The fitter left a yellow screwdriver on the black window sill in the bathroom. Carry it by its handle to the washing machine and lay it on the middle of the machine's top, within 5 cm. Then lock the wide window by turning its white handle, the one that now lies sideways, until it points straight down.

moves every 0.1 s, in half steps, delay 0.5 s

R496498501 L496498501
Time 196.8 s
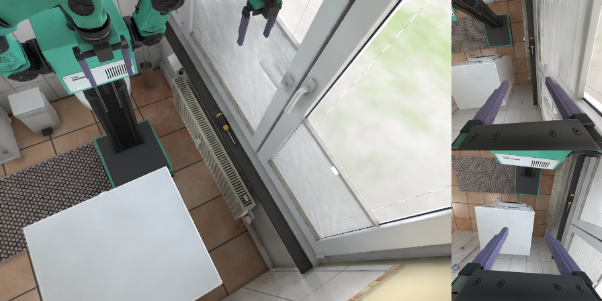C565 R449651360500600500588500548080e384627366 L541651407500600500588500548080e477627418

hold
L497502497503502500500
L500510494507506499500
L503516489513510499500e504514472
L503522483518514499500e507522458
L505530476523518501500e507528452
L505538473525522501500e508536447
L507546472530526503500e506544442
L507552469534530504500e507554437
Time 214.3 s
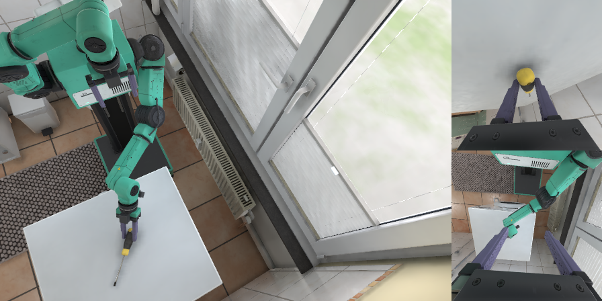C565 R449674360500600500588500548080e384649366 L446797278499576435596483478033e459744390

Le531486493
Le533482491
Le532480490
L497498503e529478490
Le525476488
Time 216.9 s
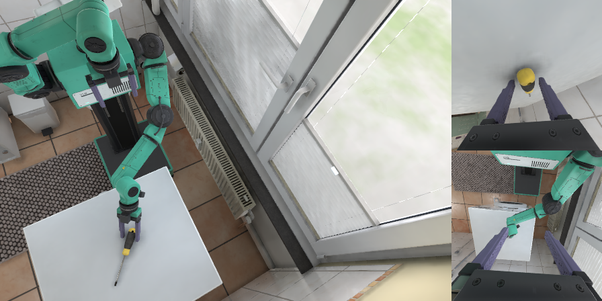C565 R449674360500600500588500548080e384649366 L446799279499575434596483478052e469739388

L501454518
L498474513
hold
hold
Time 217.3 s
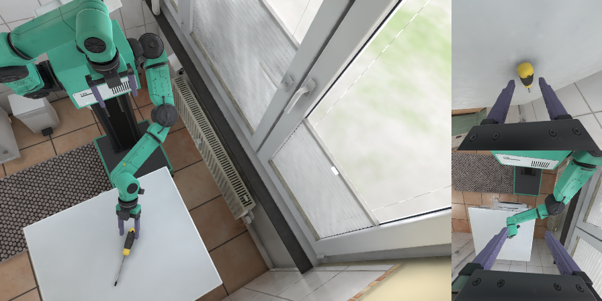C565 R449674360500600500588500548080e384649366 L446794281499575434596483478052e474739389

hold
hold
L501494501499500499500
L507484499496502496500
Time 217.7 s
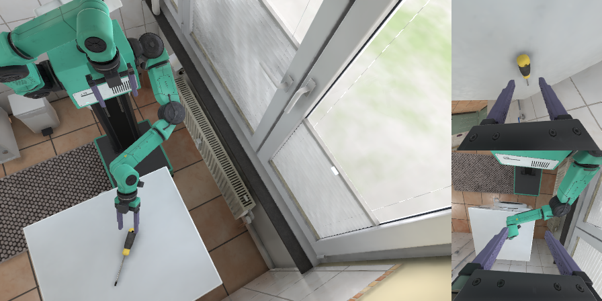C565 R449674360500600500588500548080e384649366 L447784285499575434596483478052e480739391

L517464495492506488500e507502505
L536436491485508478500e507508510
L561408490479508468500e511512515
L592380494476506457500e513516520
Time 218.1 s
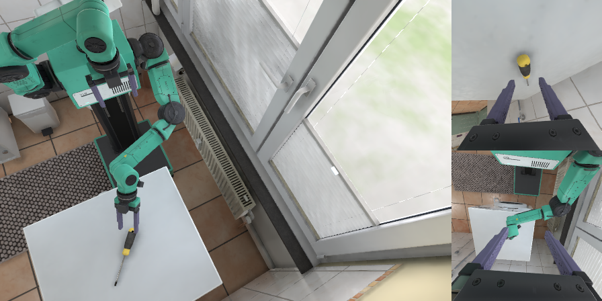C565 R449674360500600500588500548080e384649366 L446784285499575434596482478052e480739391

L629356506474498445500e515520525
L669336529473486435500e519520529
L704322567479472427500e520522533
L732318618487454425500e520522536
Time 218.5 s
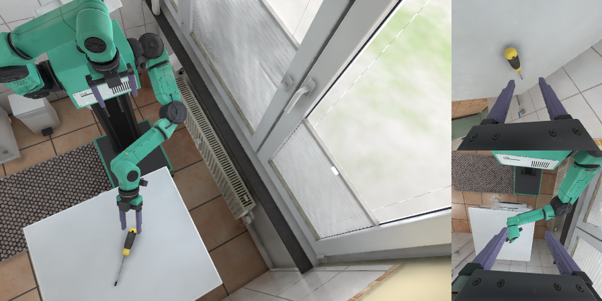C565 R449674360500600500588500548080e384649366 L453773283505569428592469476052e481739392

L743324670496438428500e521520538
L731340722505424432500e520516539
L697362765513412444500e520514539
L648388786517408457500e519510535
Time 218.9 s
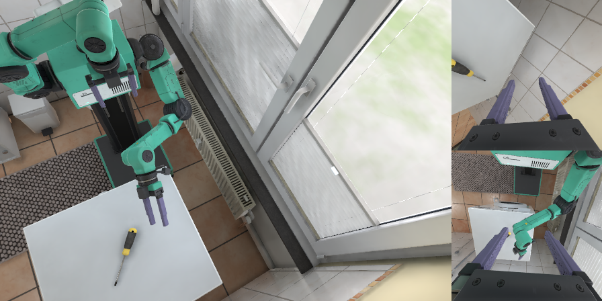C565 R449674360500600500588500548080e384649366 L478745285528550418575435485052e485743398

L596414782519410471500e517508533
L550440757519418482500e513506529
L515460716515428489500e512504525
L494476667510444496500e509502519
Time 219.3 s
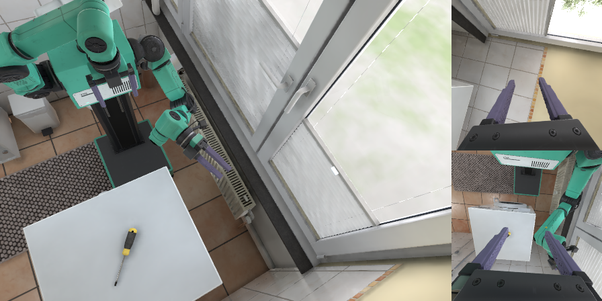C565 R449674360500600500588500548080e384649366 L535704328583516446525404510052e490748407

L487486610506462500500e507500510
L489494553503478500500
L494498517
hold
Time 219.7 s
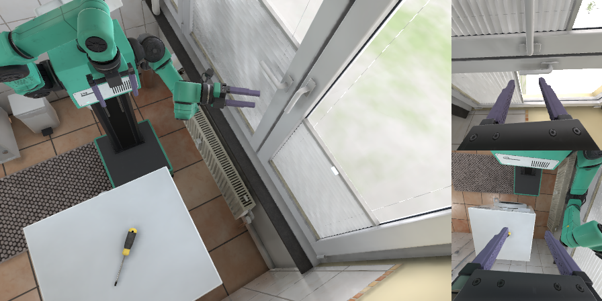C565 R449674360500600500588500548080e384649366 L553687386600502505501400504052e494750415

hold
hold
hold
hold
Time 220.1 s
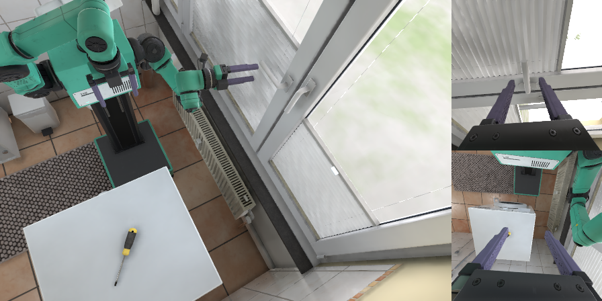C565 R449674360500600500588500548080e384649366 L552685405596500528500400500052e495750418

L494498500
hold
hold
hold
